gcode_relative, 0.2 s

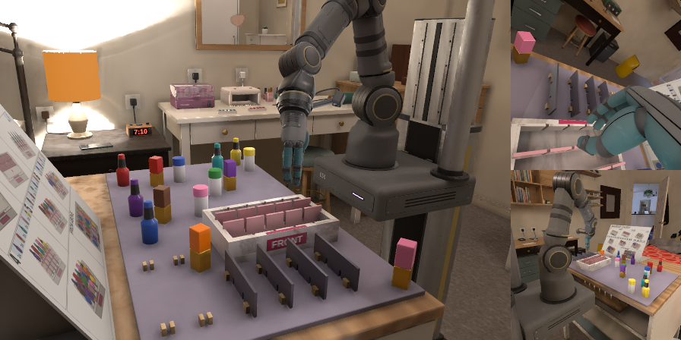R 423 241 137, -5 1 -100, 62 78 -2, 20, tips 13 23 105, 17 55 106, 4 56 105. Base. Camera 767 843 377, -38 -87 -32, -92 39 2

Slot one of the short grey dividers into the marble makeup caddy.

G91 G1 X-2.3 Y21.4 Z3.8 A-0.3 B-0.2 C-7.9 S19.9
